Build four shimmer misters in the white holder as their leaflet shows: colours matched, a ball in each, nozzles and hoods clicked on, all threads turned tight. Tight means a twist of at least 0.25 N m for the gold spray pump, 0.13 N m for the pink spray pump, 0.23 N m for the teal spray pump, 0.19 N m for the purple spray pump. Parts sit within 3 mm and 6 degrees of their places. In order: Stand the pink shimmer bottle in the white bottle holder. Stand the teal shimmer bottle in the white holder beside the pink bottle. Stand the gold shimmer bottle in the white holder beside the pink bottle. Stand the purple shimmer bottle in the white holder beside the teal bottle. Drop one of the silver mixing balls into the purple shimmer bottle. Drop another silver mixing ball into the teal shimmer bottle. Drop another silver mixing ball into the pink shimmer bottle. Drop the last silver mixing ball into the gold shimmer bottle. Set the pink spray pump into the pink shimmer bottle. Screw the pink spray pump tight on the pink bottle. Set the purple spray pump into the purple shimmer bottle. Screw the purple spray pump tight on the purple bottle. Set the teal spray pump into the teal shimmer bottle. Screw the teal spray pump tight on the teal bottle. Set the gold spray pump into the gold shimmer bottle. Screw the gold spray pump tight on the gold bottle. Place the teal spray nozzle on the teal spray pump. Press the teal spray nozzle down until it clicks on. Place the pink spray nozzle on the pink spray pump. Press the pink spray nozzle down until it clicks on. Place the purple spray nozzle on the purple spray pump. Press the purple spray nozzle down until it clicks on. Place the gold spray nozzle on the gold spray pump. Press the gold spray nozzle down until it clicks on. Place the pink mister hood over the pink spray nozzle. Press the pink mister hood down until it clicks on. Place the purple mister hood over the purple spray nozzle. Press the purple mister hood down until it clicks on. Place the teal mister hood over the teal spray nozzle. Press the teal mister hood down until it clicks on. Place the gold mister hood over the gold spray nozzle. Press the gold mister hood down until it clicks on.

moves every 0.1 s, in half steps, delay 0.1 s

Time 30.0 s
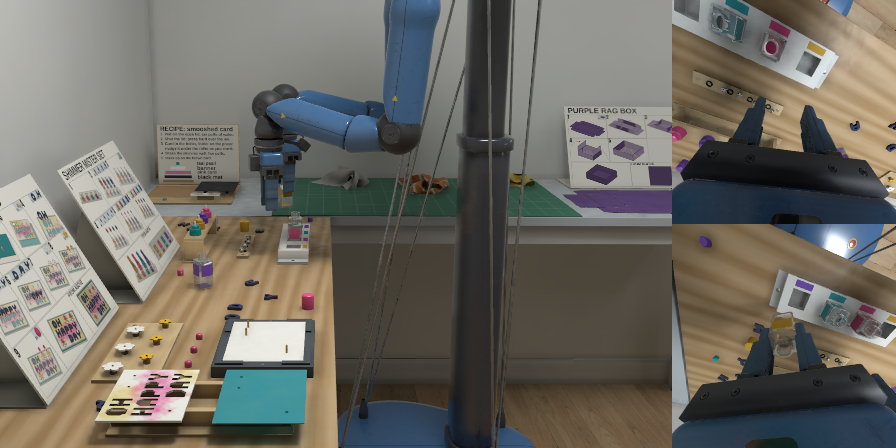C513 R469596767499600501546501411031e542549795 L459599718500600500528500404048e532549688

R515478402498524498500 L456508408500482500500
R515484400498524498500 L454512408500482502500
R515490400500522500500 L454514408498482502500
R515498400500522500500 L456514408498482500500
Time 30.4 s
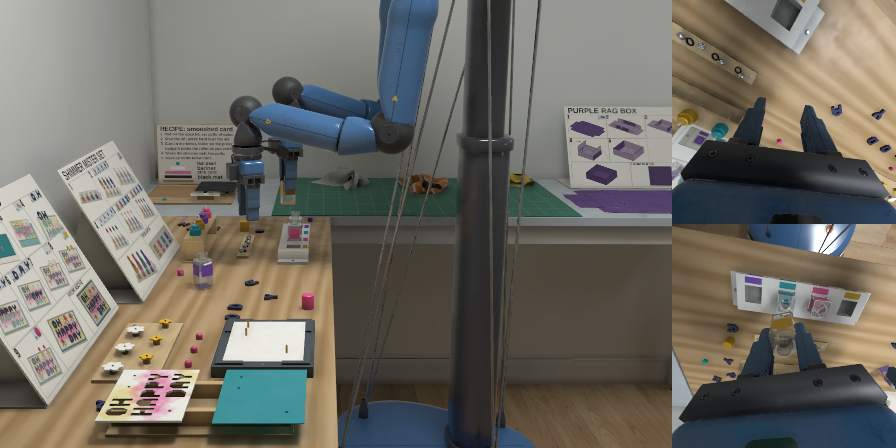C513 R472592748500600501531501405031e536549792 L450600700500600501540501408048e529549688

R513512402498524500500 L454514410498482500500
R514526404498524500500 L454516410498482500500
R511544420498522498500 L456516412498482500500
R508562443498522500500 L458516414498482500500
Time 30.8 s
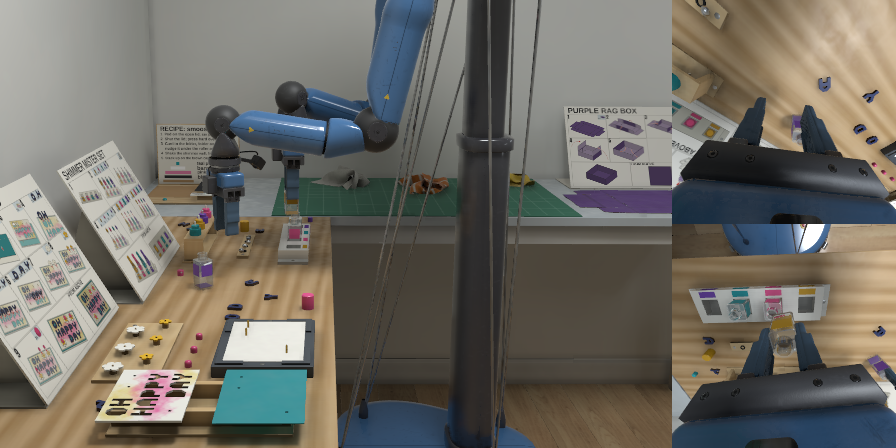C513 R475594726500600501514501401031e529548783 L440604680500600500552500415048e520547685

R504566465498516500500 L464514427500486500500
R502552486498508500500 L474510448
R500532496498504500500 L485504471498498502500
R500514500 L495500490
